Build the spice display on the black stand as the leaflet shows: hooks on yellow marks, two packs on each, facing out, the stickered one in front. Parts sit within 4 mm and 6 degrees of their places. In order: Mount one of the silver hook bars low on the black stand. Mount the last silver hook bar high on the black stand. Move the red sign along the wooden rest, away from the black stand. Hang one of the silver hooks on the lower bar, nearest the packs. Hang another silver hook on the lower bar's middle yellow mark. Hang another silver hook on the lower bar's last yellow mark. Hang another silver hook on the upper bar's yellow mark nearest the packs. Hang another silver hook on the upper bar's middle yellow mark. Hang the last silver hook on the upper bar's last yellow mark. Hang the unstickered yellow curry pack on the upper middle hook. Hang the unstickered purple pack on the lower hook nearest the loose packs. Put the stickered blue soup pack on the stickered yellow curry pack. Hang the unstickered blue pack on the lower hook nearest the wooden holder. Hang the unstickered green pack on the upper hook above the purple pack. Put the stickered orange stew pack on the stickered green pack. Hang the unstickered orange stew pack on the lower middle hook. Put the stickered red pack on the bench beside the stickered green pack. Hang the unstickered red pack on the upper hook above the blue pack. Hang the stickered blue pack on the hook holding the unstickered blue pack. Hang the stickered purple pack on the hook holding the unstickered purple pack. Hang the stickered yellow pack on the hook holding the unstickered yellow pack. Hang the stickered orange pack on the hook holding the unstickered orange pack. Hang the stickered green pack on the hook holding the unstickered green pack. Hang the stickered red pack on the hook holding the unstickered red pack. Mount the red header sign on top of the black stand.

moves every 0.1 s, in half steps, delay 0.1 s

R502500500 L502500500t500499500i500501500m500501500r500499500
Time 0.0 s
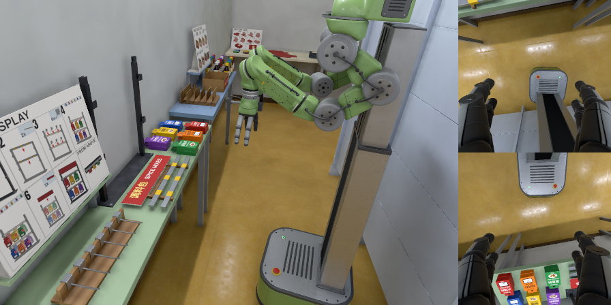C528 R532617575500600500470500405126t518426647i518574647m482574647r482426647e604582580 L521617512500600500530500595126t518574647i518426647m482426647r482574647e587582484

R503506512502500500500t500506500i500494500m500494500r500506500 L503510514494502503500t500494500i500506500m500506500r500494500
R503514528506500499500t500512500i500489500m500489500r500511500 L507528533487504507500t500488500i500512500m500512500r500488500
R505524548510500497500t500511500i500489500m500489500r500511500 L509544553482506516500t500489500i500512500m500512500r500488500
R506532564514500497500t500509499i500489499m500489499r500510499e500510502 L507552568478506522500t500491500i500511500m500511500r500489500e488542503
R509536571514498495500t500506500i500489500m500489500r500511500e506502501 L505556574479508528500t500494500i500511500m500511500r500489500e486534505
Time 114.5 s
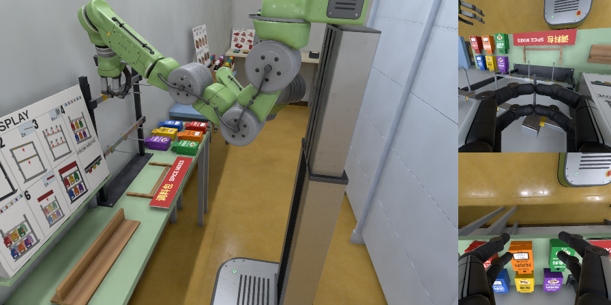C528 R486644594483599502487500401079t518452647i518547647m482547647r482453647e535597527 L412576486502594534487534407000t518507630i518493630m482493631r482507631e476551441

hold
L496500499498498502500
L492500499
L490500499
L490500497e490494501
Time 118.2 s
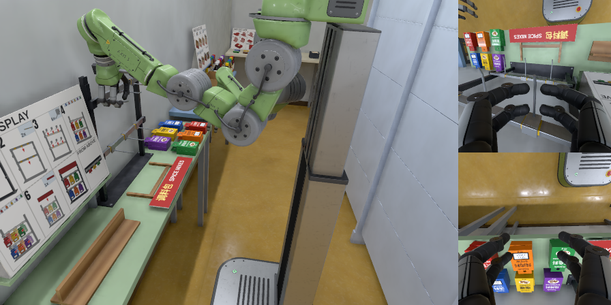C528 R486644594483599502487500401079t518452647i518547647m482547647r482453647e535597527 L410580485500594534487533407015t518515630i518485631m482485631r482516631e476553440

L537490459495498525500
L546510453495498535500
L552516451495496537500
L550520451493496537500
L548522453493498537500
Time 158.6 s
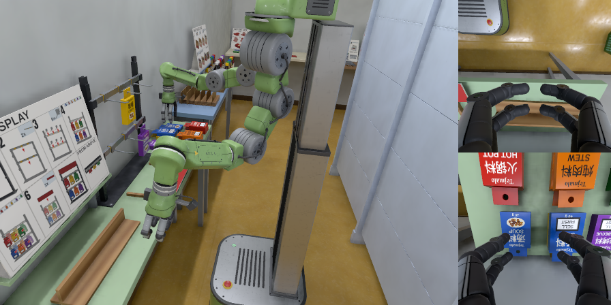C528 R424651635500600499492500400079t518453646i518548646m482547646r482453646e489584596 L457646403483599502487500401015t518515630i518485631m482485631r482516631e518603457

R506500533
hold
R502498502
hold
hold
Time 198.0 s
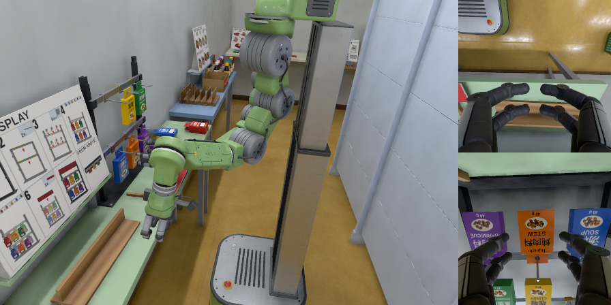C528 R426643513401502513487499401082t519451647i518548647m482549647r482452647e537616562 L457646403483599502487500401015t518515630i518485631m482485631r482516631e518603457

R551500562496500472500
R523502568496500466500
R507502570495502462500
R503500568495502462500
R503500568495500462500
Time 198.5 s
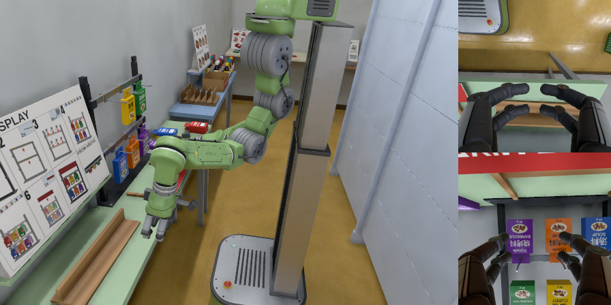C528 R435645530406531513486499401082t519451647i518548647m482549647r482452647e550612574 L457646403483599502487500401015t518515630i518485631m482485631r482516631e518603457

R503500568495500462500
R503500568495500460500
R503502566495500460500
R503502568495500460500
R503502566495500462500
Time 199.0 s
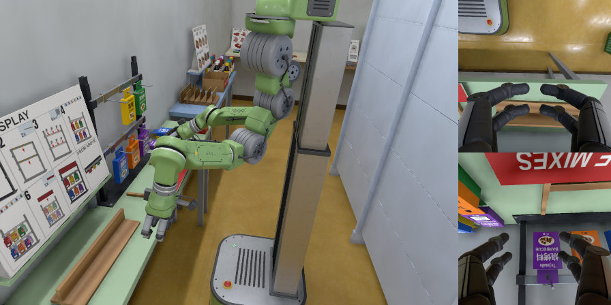C528 R436646548423562510486499401082t519451647i518548647m482549647r482452647e555608570 L457646403483599502487500401015t518515630i518485631m482485631r482516631e518603457

R501504566495500460500e466498470
R501504566495500460500e450500474
R503502572495500460500e439498482
R507502580497500460500
R510502589497500460500t500503500i500497500m500497500r500503500
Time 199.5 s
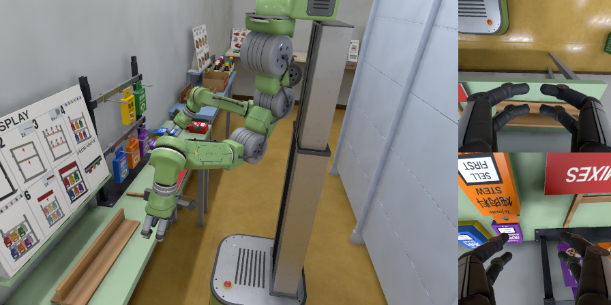C528 R437648566449586506487499401082t519451647i518548647m482549647r482452647e543607564 L457646403483599502487500401015t518515630i518485631m482485631r482516631e518602457

R515502599495500462500t500507500i500491500m500491500r500508500
R520502606496502466500t500502500i500498500m500497500r500502500
R524502606498502470500t500499500i500502500m500502500r500498500
R526500605499500474500
R530498607499500478500m500503500
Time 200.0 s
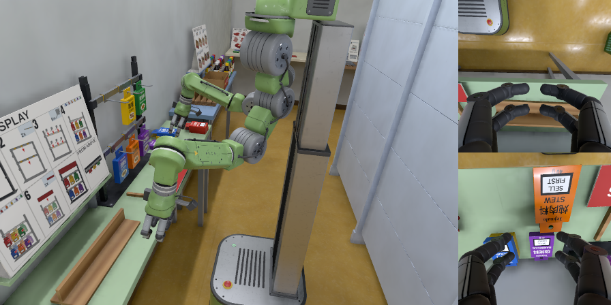C528 R442649593476597502487499401076t519454647i518546647m482546647r482454647e527603568 L457646403483599502487500401015t518515630i518485631m482485631r482516631e518602457

R532498605500502482500
R532498603500502484500
R532500603500502484500
R532500605500500482500
R533504600500500484500
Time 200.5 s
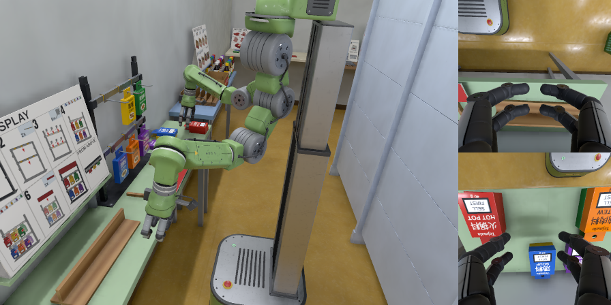C528 R451649623494600499487498401078t519453647i518547647m482547647r482453647e517599580 L457646403483599502487500401015t518515630i518485631m482485631r482516631e518602457

R537510594502500488500
R537516578503502492500
R531516554
R520514530
R510508511502500500500
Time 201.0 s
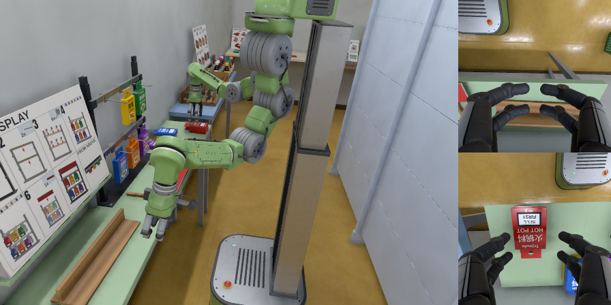C528 R459652641500600499487499401078t519453647i518547647m482547647r482453647e514598588 L457646404483599502487500401015t518515630i518485631m482485631r482516631e518602457

R502500502
hold
hold
hold
hold
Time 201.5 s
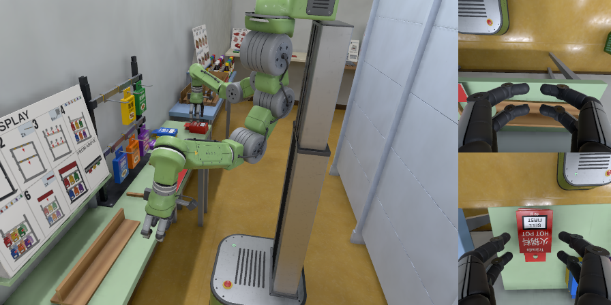C528 R460653642500600500487500401078t519453647i518547647m482547647r482453647e514598588 L457646403483599502487500401015t518515630i518485631m482485631r482516631e518602457

R500498498
hold
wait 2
R502516500
R500532500
R500538500
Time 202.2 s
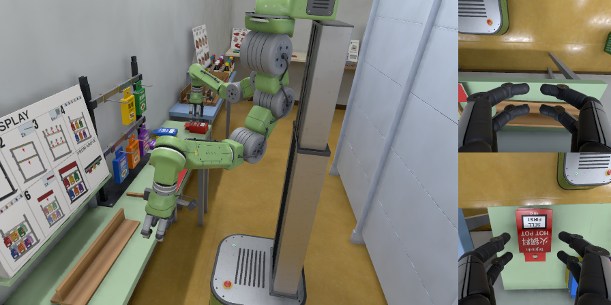C528 R459655641500600500487500401078t519453647i518547647m482547647r482453647e514599588 L457646403483599502487500401015t518515630i518485631m482485631r482516631e518602457

R500538498
R500530500
R502522500
R502512500
hold
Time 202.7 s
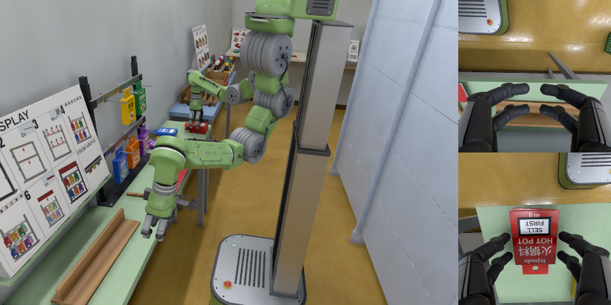C528 R459663641500600500486500401078t519453647i518547647m482547647r482453647e514601588 L457646403483599502487500401015t518515630i518485631m482485631r482516631e518602457

hold
Rt500503500i500498500m500497500r500502500
Rt500505500i500495500m500495500r500507500
Rr500504500
Rt500505500i500495500m500495500r500504500
Rt500505500i500495500m500495500r500505500
Rt500499500i500500499m500500499
Rt500503500i500495500m500495500
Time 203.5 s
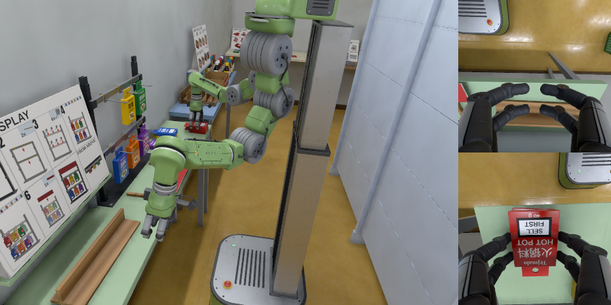C528 R459663641500600500487500401069t519458647i518543647m482543647r482458647e514601588 L457646403483599502487500401015t518515630i518485631m482485631r482516631e518602457

Rt500510499i500485498m500485498r500514498
Rt500517497i500475496m500475496r500523496
Rt500518497i500474496m500474496r500525495
R502494500i500476496m500476496
R502476500
R499456496t500515497i500478496m500478496r500522496
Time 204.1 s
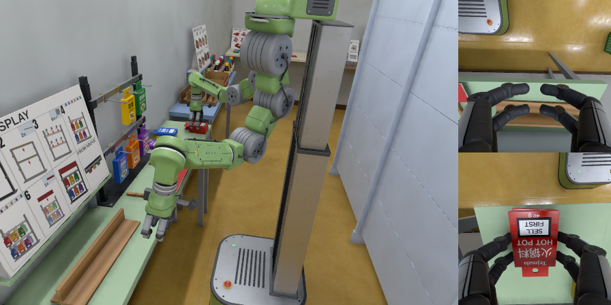C528 R459663641500600500487500401065t519460646i518541646m482540646r482460647e514600588 L457646403483599502487500401015t518515630i518485631m482485631r482516631e518602457

R491442479t500515498
R486442457i500479497m500479497r500521497
R487462429500498498500t500514498e508500467
R490484407500496498500i500480497m500480497r500520497e518512455
R492498396498496500500
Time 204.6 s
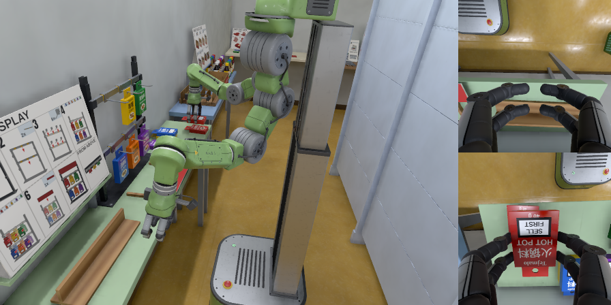C528 R456651628500600501488501401065t519460646i518541646m482541646r482459647e517599581 L457646403483599502487500401015t518515630i518485631m482485631r482516631e518602457

R492506396498496500500
R495528416
R496552442498498500500
R500566470
R501566490
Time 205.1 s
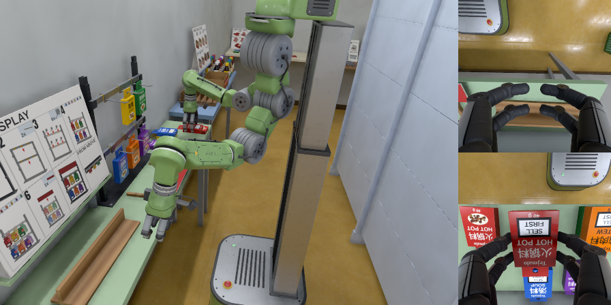C528 R454658609500600501490501401065t519460646i518541646m482541646r482459647e522603573 L457646403483599502487500401015t518515630i518485631m482485631r482516631e518602457

R502554498
R502536500
R502518500
hold
hold
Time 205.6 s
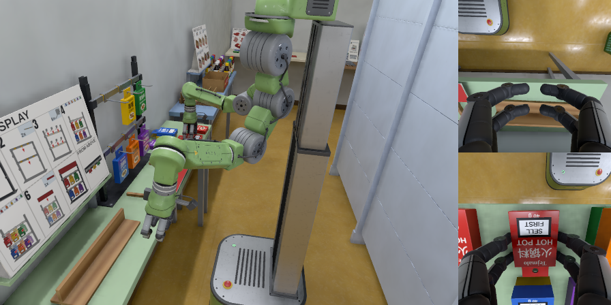C528 R454669609500600500490500400065t519460646i518541646m482541646r482459647e522606573 L457646403483599502487500401015t518515630i518485631m482485631r482516631e518602457

hold
Rt500507499i500490499m500490499r500510499
Rt499500500i500499500m500499500r500501500
Rt500499500i500501500m500501500r500499500
Rt500499500i500501500m500501500r500499500
Rt500499500i500501500m500501500r500499500
Rt500498500i500502500m500502500r500498500
Rt500495500i500505500m500505500r500495500
hold
Ri500503500m500503500r500497500
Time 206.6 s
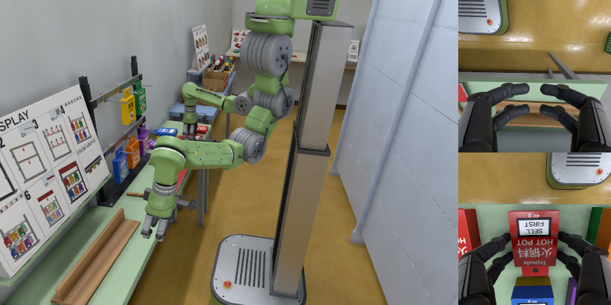C528 R454669608500600500490500400078t519453646i518547647m482547646r482453647e523606573 L457646403483599502487500401015t518515630i518485631m482485631r482516631e518602457

hold
R502488502
R502468502
R502444502
R500422502
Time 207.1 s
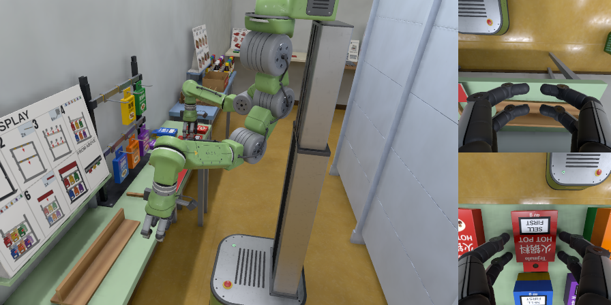C528 R454663609500600500490500401080t519452646i518548647m482548646r482453647e523604573 L457646403483599502487500401015t518515630i518485631m482485631r482516631e518602457

R505424522
R509446553500502498500
R515472581
R516490593498504500500
R516502593500504500500
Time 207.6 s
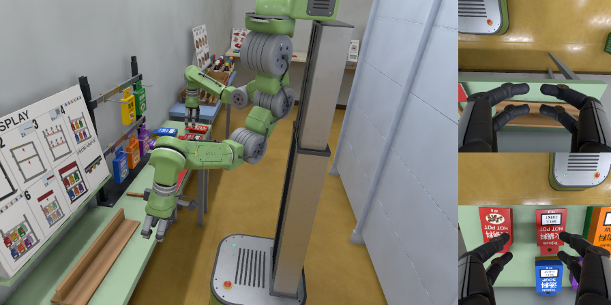C528 R457651623500600499488499401080t519452646i518548647m482548646r482453647e518599579 L457646403483599502487500401015t518515630i518485631m482485631r482516631e518602457

R516504591
R516504575502502500500
R511502555
R506502531502502500500
R504500514
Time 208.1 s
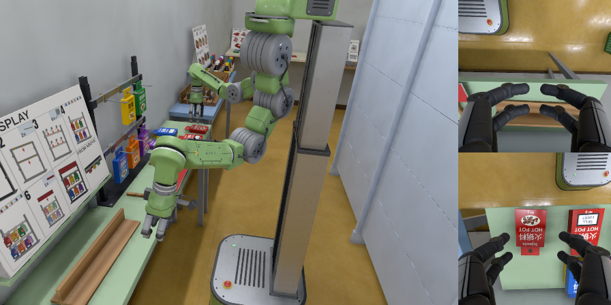C528 R460652641500600499486499401080t519452646i518548647m482548646r482453647e514598588 L457646403483599502487500401015t518515630i518485631m482485631r482516631e518602457

hold
hold
hold
R500524500500502502500
R498548502500506502500
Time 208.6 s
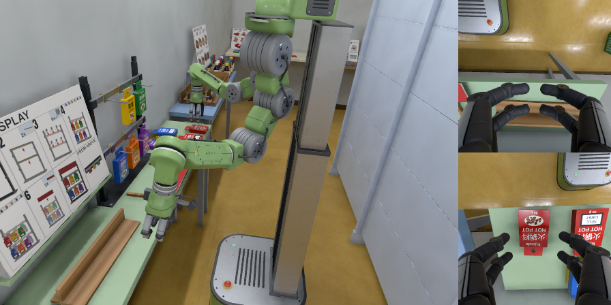C528 R460654641500600500486500401080t519452646i518548647m482548646r482453647e514598588 L457646403483599502487500401015t518515630i518485631m482485631r482516631e518602457

R500562502500506500500
R500564502502506500500
R500552502
R502536500
R502516500
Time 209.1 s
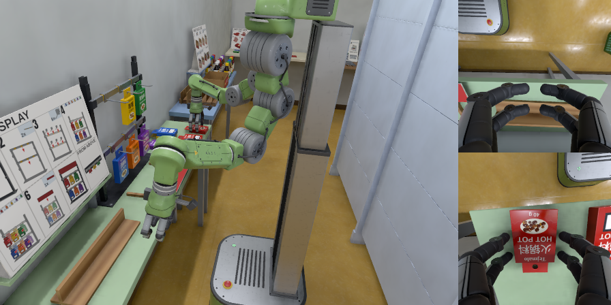C528 R459668642500600500482500402080t519452646i518548647m482548646r482453647e514602588 L457646403483599502487500401015t518515630i518485631m482485631r482516631e518602457

R502504498500500502500
hold
Rt500504500i500497500m500497500r500503500
Rt500506500i500495500m500495500r500505500
Ri500495500m500495500
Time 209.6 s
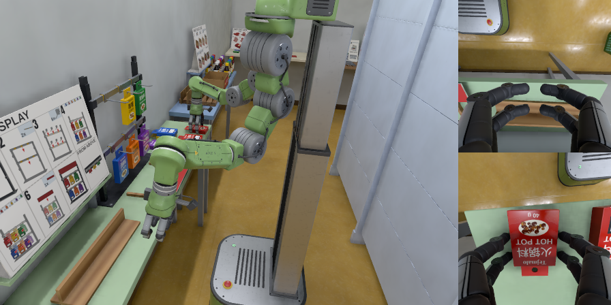C528 R459669642500600500482500402074t519455646i518546647m482545646r482455647e514602588 L457646403483599502487500401015t518515630i518485631m482485631r482516631e518602457

Rt500505500i500495500m500495500r500505500
Rt500505500i500495500m500495500r500505500
Rt499500500i500499500m500499500r500501500
Rt500506499i500490499m500490499r500509499
Rt500513498i500481497m500481497r500519497
R502496500t500518497i500474495m500474495r500526495
R502476500i500475496m500475496
R500450500i500476496m500476496r500524496
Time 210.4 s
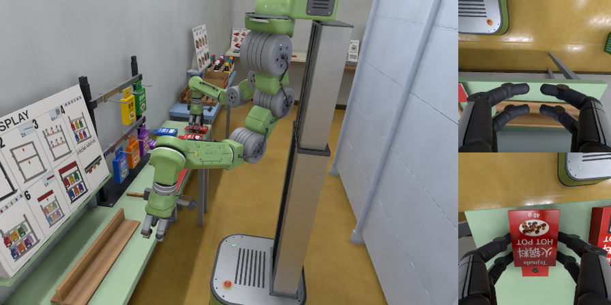C528 R459666642500600500482500402065t518460646i518540646m482540646r482459646e515602588 L457646403483599502487500401015t518515630i518485631m482485631r482516631e518602457

R496422499t500516498i500477497m500477497r500523496
R490408489t500515498i500479497m500479497r500522496
R483412462501500504500t500514498r500521497
R477428432501500508500e510492468
R474446413501500510500i500480497m500480497e517502457
